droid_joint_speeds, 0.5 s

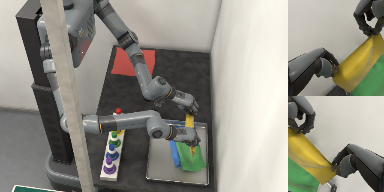R joints 17 39 -21 89 35 -33 5, 691 -285 186, 38 6 -92, 87 31 38, 0, tips 17 39 123, 24 54 125, 6 52 124, -14 43 56. L joints 43 1 -59 62 -21 -63 78, 662 -106 179, 38 6 -92, -92 3 -38, 0, tips 18 -49 122, 25 -64 123, 6 -58 124, -14 -43 56. Torso joints 794. Base. Camera 650 -1233 1492, -13 66 -74, 98 22 2

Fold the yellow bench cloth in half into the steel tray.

[-0.12, -0.04, -0.05, -0.15, 0.05, 0.28, -0.13, 1.00, 0.000, 0.000, 0.000, 0.000, 0.000, 0.000, 0.000, 0.000, 0.000, 0.000, 0.000, 0.000, 0.02, -0.06, -0.31, -0.29, -0.05, 0.11, 0.40, 1.00, 0.000, 0.000, 0.000, 0.000, 0.000, 0.000, 0.000, 0.000, 0.000, 0.000, 0.000, 0.000, 0.003, 0.000, 0.000, 0.000]
